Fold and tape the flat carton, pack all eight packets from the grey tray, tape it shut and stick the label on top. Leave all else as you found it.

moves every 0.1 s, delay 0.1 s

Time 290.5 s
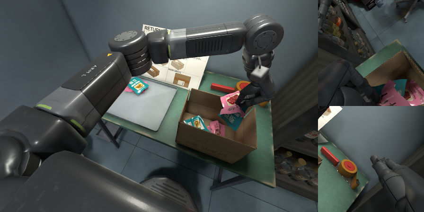C554 R623590296504596528512472595030t556604575i527644597m504654602r483645598l460623585e626540182 L569595318480598506409479535000t509466625i520454624m503450627r487453622l472451609e480553333 E522553

L499545500
L498545499
L499546499
L499546499
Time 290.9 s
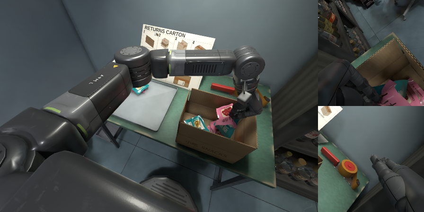C554 R623589295503596528512472595030t556604575i527644597m504654602r483645598l460623585e627540182 L570616318481598507409480536000t509465625i520454624m503450627r487453622l472451609e481566331 E522553

L499546500
L499545500e502520493
L499545499
L499543499t507480494i500506498
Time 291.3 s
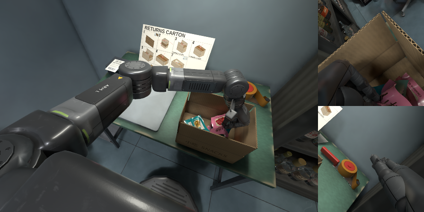C554 R623590295504596528512472595030t556604575i527644597m504654602r483645598l460623585e627540182 L570633318481598507409480536000t509465625i520454624m503450627r487453622l472451609e481573329 E522553

L499528499t506491497i501495501m501496499r499490502l497491503
L499510500t506513500i501474504m500477501r498476502l497474503
Lt505529500i500460502m501467501r498466500l500464500
Lt502534500i500464500m501467498r500470498l503474499
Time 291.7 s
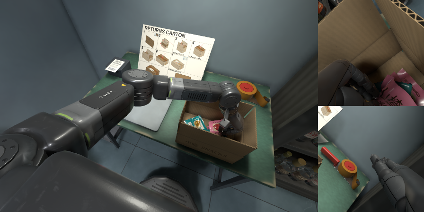C554 R623590296503596528512472595030t556604575i527644597m504654602r483645598l460623585e627540182 L570643318481598507409480536028t515474625i521431628m503430628r485431624l469427612e481579326 E522553

Lt500521499i500480497m501482497r502482498l502485497
Li500494498m500492497r502490498l502492498
Lm500498499r501496499
hold
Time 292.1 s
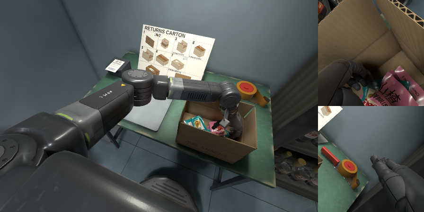C554 R623590296503596528512472595030t556604575i527644597m504654602r483645598l460623585e627540182 L570643318481598507409480536068t515495624i521412625m504412625r487412622l472413610e481579326 E522553

hold
L499497500
L499487500
L499475500
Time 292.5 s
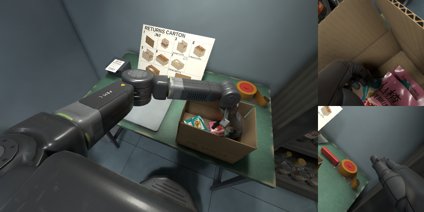C554 R623590295503596528512472595030t556604575i527644597m504654602r483645598l460623585e627540182 L570641318481598507409480536069t515495624i521412626m504412625r487411621l473411609e481579327 E522553

L499469500
L499468500
L499468500
L499471500e502482505
